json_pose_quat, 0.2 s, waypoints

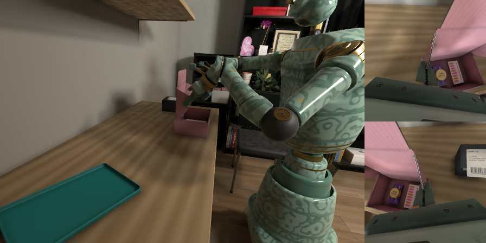R 589 -100 917, 63 22 -75, 33 -94 -1, 2. L 596 151 917, 62 -24 -75, -38 -93 -1, 2. Base. Camera 484 918 1109, 15 -93 -34, -98 -18 5
{"right": {"position": [0.589, -0.100, 0.917], "rotation": [0.063, -0.922, -0.155, -0.350], "gripper": 0.002}, "left": {"position": [0.596, 0.151, 0.917], "rotation": [0.065, 0.917, -0.180, 0.351], "gripper": 0.002}, "base": [0.000, 0.000, 0.000]}

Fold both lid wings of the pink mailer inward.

{"right": {"position": [0.581, -0.081, 0.912], "rotation": [-0.015, -0.921, 0.045, -0.387], "gripper": 0.000}, "left": {"position": [0.585, 0.129, 0.912], "rotation": [-0.009, 0.920, 0.017, 0.391], "gripper": 0.000}}
